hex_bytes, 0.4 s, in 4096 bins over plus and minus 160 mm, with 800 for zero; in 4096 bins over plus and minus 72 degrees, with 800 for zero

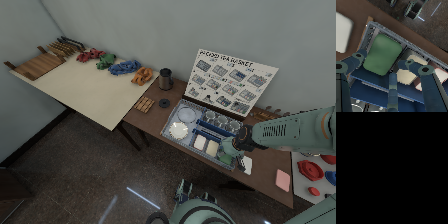R 302 628 142, 0 100 3, -88 -1 47, 53, tips 0 -62 148, 17 13 147, -16 13 147. Base. Head 28 58. Camera 698, 0 85 53, 100 0 0

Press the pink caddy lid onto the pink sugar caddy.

7C05175E9804808B53A0F8008008007F77E88087EF7E8802800800800800800
